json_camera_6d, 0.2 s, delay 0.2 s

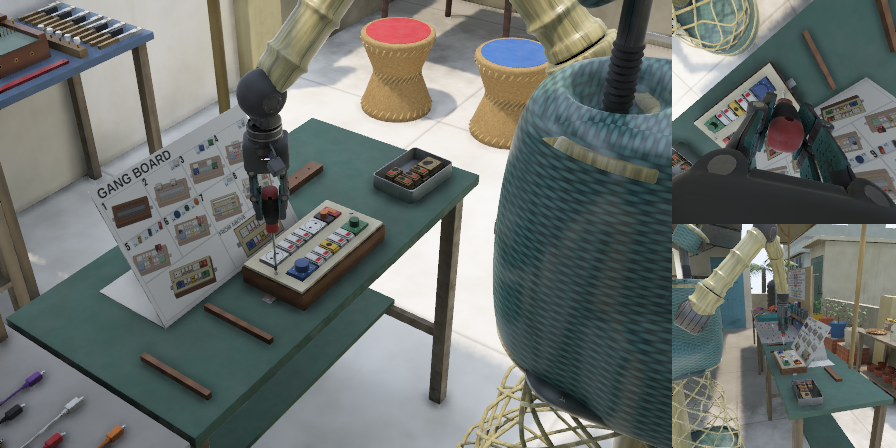R -122 -36 1558, 2 81 59, -100 4 -2, 30. Base. Camera 1905, -2 -81 -59
{"arm": {"position": [-0.122, -0.036, 1.558], "rotation": [0.036, 0.587, -0.809, -0.999, 0.039, -0.016], "gripper": 0.030}, "base": [0.000, 0.000, 0.000]}

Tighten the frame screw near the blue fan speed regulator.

{"arm": {"position": [-0.118, -0.039, 1.562], "rotation": [0.806, 0.333, -0.489, -0.591, 0.488, -0.642], "gripper": 0.000}, "base": [0.000, 0.000, 0.000]}
